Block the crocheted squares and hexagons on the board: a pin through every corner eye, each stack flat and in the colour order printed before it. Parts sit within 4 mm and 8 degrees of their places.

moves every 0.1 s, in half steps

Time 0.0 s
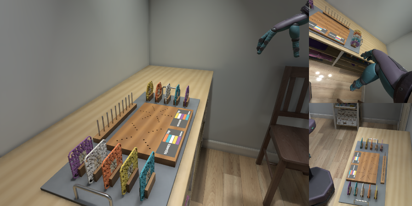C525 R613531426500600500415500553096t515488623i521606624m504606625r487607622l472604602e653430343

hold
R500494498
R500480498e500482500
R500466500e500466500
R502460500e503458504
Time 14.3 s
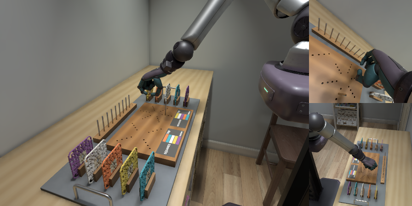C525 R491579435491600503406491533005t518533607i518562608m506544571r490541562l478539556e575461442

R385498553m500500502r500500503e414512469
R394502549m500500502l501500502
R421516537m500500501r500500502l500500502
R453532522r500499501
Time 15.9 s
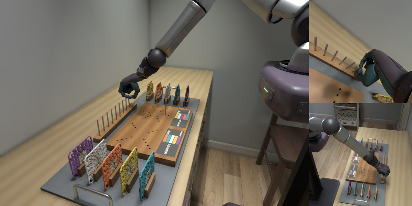C525 R469588446491600503406491533000t518537607i519555608m506543574r490540566l478539559e557471440

Rt500500498i500499498m500500499
Rt500503497i500497497m500500497r500500497l501500497
R502496500t501505497i501495497
R502484500i501495499m500500497r500500497
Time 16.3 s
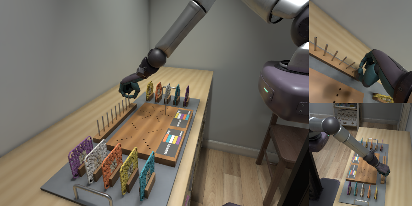C525 R469588446491600503406491533000t518537605i519553607m506544571r490540563l479539557e557471440

R502470500m500500497r500500497l501501497
R502456498t500504499m500500497
R508452497m500500497r500500497l500500498
R531456491m500500497r500500497l500500498
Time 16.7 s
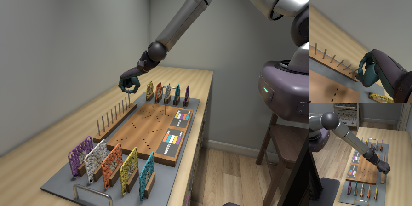C525 R469580446491600503406490533000t517537606i519552608m506544567r490540560l479539554e558465436

R562464484
R592476477m500500497r500501498l500501498
R609486474e597488539
R615494471e602496540
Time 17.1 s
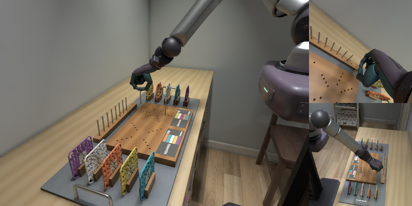C525 R485576442491600503406490533000t517537606i519552608m506544564r491541557l479540552e570459439

R615496471m500501498r499501499l500501499e603498534
R613496472e595496523
R603500473e588498518
R580508479t501504498r500502499l500501500e565508516
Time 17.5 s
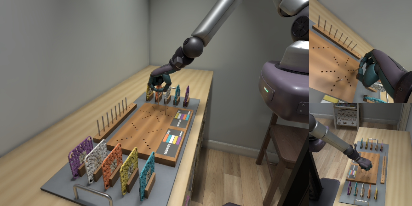C525 R502576437491600503406490533000t517537606i519552608m506545562r490541557l478541551e588459444

R551520488e539520518
R525518492e518518513
Re505510507
hold
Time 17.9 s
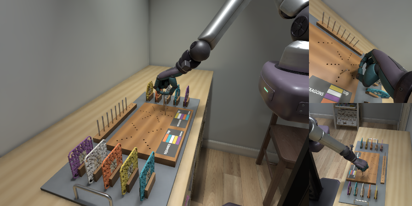C525 R509579435491600503406490533000t518537606i519552608m506545562r490543556l478542551e594462447

hold
hold
R499502506
R496506511
R496510511
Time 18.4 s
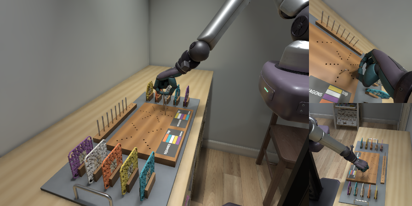C525 R509579436491600503406491533000t518537606i519552608m506545562r490543556l478542551e593462447

R499512504
R500514500
R502514498
R502516498
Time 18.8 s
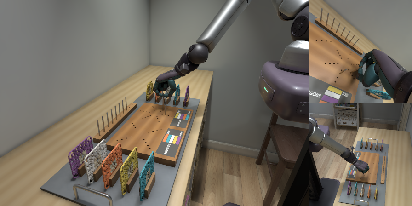C525 R508582437491600503406491533000t518537606i519552608m506545562r490543556l478542551e593465449

R502518498
R502518498
R502516498
hold
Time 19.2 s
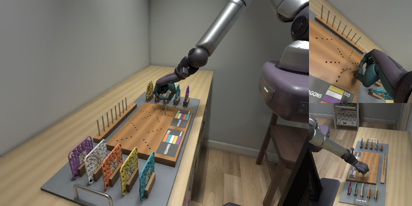C525 R508586437491600503406491533000t518537606i519552608m506545562r490543556l478542551e592469450

hold
hold
R502500498t500503499i500497498
R502498498t500501499i500499499
R502482498t500499500i500501500
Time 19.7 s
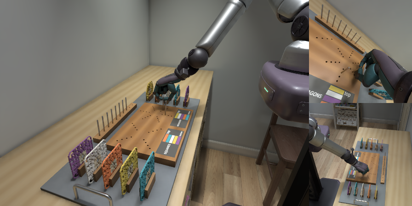C525 R508586437491600503406491533000t518536606i519553608m506545562r490543556l478542551e592469451

R498464498t500497500i500503500
R474458500t500495500i500505500
R443464501t500494501i499508500m500499505r500498503l501498503
R409480500t500499500m500499506r500497504l500499503
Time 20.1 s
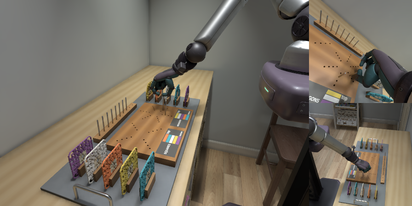C525 R506581437491600503406490533003t517532606i519557608m506545563r490543556l478542551e588463447

R389490502t500501500i499503500m500500506r500499505l500499504e402494471
R379496501m500500506r500499503l500499502
R377498504m500500505l500500502
R381498501m500500502r500500502l500500502
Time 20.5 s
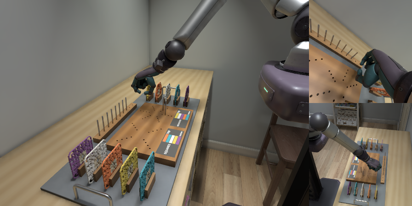C525 R483579438491600502406491533005t517532606i518562608m506543572r490540562l478540556e570462441

R389502502m500500502r500500502
R421516501r500500502l500500502
R455534499r500500502
R484542501r500500502l501500501
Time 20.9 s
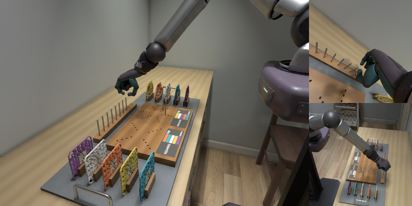C525 R467582438491600503406491533005t517532606i518562608m506543574r490540564l478540558e555465434

R496540501r500500502l501499502e496550527
R500526500e504536524
Re504520514
hold
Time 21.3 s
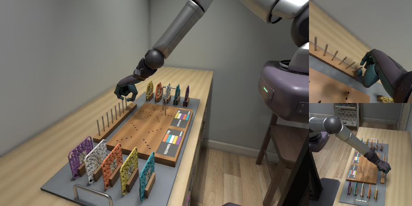C525 R466588439491600503406491533005t517532606i518562608m506543574r490540566l479539560e555471438

hold
R502498500
Rt500505500i501495500
hold
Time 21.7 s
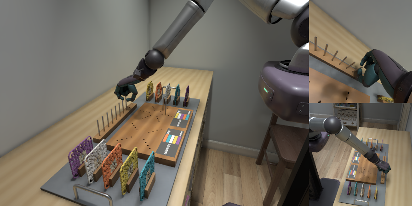C525 R466588439491600503406491533004t517533606i518561608m506543574r490540566l479539560e555471438

Ri500495500
Ri500495500
Ri500495500
Rt500499500i500497500
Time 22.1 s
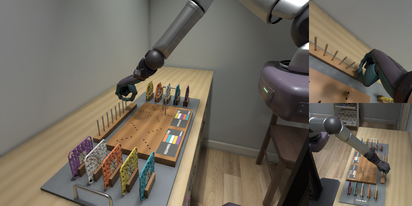C525 R466588439491600503406491533000t517537607i519554609m506543574r490540566l479539560e555471438

Rt500500499i500499499r500500499l500500499
Rt501503497i501497497m500500497r500500497l500500497
R502496500l501500497
R502484500t501504498i501496498m500500497r500500497
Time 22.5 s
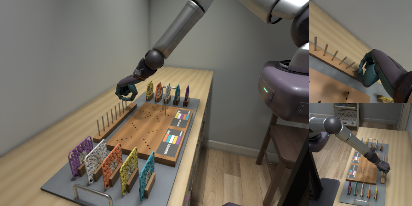C525 R466588439491600503406491533000t518537605i519553607m507543571r490540563l479539557e555471438

R502470500t500504499m500500497r500500497l501501498
R502456498m500500497r500500497l501500498
R507452495m500500497r500500497l500500498
R530454483i500496498m500500497r500500497l500500498
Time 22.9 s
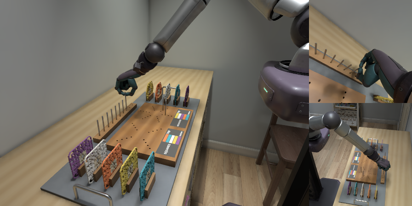C525 R467580438491600503406490533000t517537606i519553607m507544567r490540560l479540554e556465435

R558464468
R584476454m500500497r500501498l500501498
R599488446
R604494443e568492530
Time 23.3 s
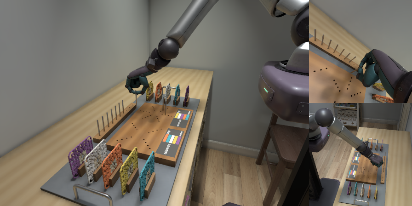C525 R481577430491600503406490533000t517537606i519553607m507544564r490541558l479541552e565459436

R604496441m500501498r499501499l500501499
R602496443
R595500446
R572510458r500501499l500500499
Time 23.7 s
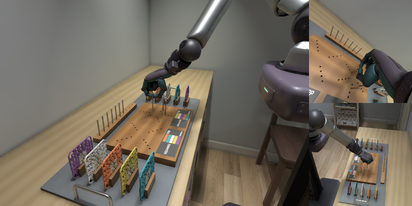C525 R497576421491600503406490533000t517537606i519553607m507545562r490542557l478542552e576458441

R546520472
R522518486
hold
hold
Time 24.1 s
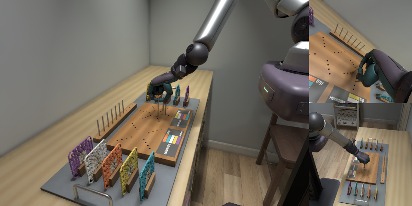C525 R503579418491600503406490533000t517537606i519553607m507545562r490542556l478542551e578461443

hold
R500502502
R499508506
R499512506
R500514502e502522514
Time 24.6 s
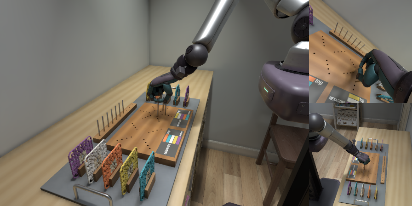C525 R502580418491600503406491533000t517537606i519553607m507545562r490542556l478542551e577462444

R502514500e502522514
R502514500e500520512
hold
hold
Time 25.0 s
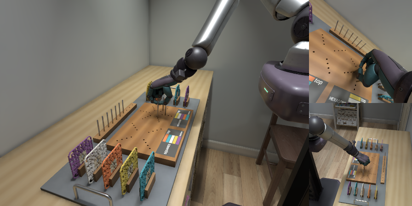C525 R502583419491600503406491533000t517537606i519553607m507545562r490542556l478542551e577465446

R502500498
hold
hold
R500506500
R500512500
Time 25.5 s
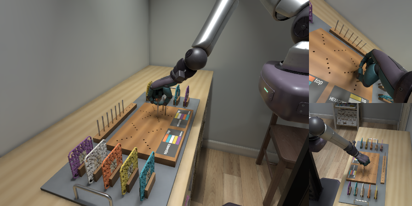C525 R502583419491600503406491533000t517537606i519553607m507545562r490542556l478542551e577466446

R500516500
R502514500
R502510500
hold
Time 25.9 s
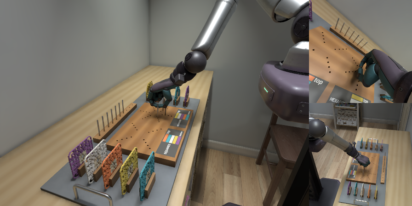C525 R502586419491600503406491533000t517537606i519553607m507545562r490542556l478542551e576469447

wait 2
R502500498t501503499i501497499r500501500
R502498498t500501500i500499500r500501500
R502482498t500499500i500501500r500499500
R496464501t500497500i500503500r500499500
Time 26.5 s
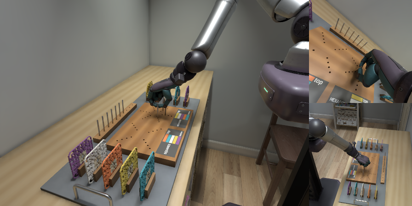C525 R502586419491600503406491533000t518536606i519554608m507545562r490543556l478542551e576468447

R477458508t500495500i499505499
R450464516t500494501i499507500m500499505r500499504l500499504
R419478525t500498500m500499506l500499503e457482472
R398488533m500500506r500499507l501498505
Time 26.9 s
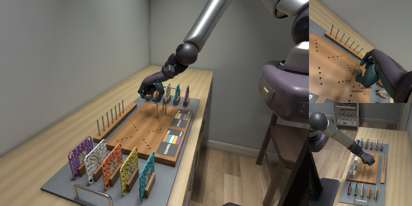C525 R492579422491600503406491533006t517531606i518561608m507544567r490541560l478540554e573461442

R386496534t500501500m500500506l500500503
R384498537m500500505r500500504l500501503
R388498534m500500504r500500502l500500502
R400502532r500500502e432518466
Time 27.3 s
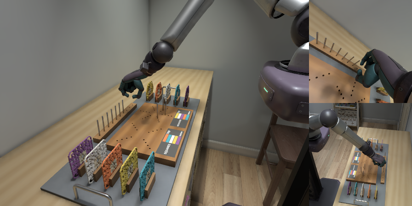C525 R472579429491600503406491533006t517532606i518562608m507544573r490540565l478540558e559462435

R429518522e449532486
R459534513l501500501e468544505
R486542504e482548517
R498540502e491544520
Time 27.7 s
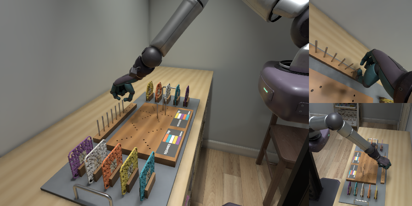C525 R464585431491600503406491533006t517532606i518562608m507544574r490540566l479540559e552468434

R502526502l500499501e496530515
R502512500e497518509
Re498506502
hold
hold
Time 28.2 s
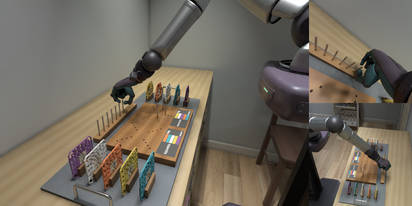C525 R464588431491600503406491533006t517532606i518562608m507544574r490540566l479539560e552472436

Rt500505500i500495500
hold
Ri501495500
Ri501494500
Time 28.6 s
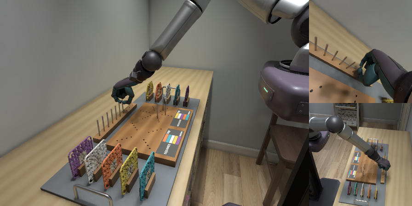C525 R464588431491600503406491533000t517537607i519556608m507544574r490540566l479539560e552471436

Rt500501500
Rt500499500i500498500
Rt500500498i500498498r500500499
Rt501503497i501496497m500500497r500500497l501500498
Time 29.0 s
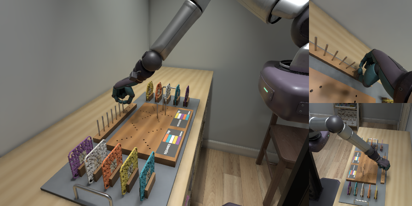C525 R464588431491600503406491533000t517536606i519554608m507544574r490540566l479539560e552471436

R502496500
R502482500t501504498i501496498m500500497r500500497l501501497
R502466500t500504499m500500497r500500497
R504450499m500500497r500500497l501500497
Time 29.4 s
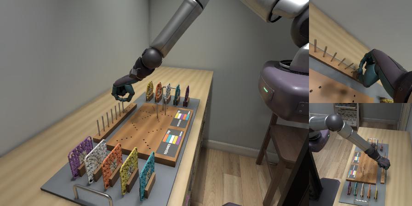C525 R464584432491600503406490533000t518537605i520552607m507544569r490540562l479540556e552469435

R510446500500502500500m500500497r500500497l500500498
R542454507500514500500t501504498m500500497r500500497l500500498
R578468516500528500500
R609482523500538500500m500500497r500501497l500501498
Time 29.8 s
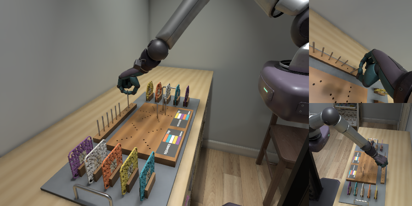C525 R473577433491600504410490543000t518537605i520552607m507544566r490540559l479540554e557460432

R620490527500542500500e565476524
R620494527500544500500e562480522
R613498524500542500500m500501498r499501499l500501499
R588508518500532500500
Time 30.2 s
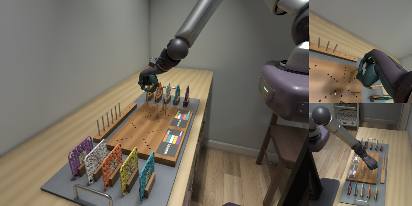C525 R491576437492599506422490562000t518537605i520552607m507544564r490541557l479541552e568456436

R558518511500520500500
R531518505500510498500r500501499
R512510502
hold
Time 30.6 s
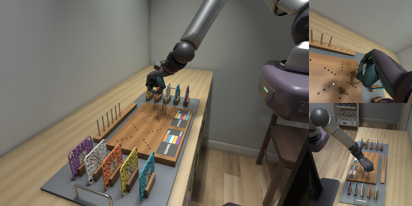C525 R499579439493600506429491569000t518537605i520552607m507545562r490542556l478541551e570457438

hold
hold
R501502506
R502508512
R502512512
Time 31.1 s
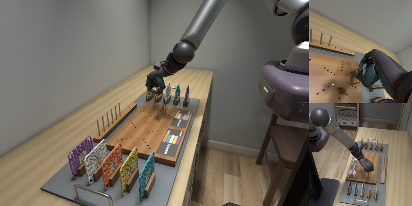C525 R499579440493600506428491569000t518537605i520552607m507545562r490542556l478541551e570458438

R501514506
R502514500
R502514498
R502516498
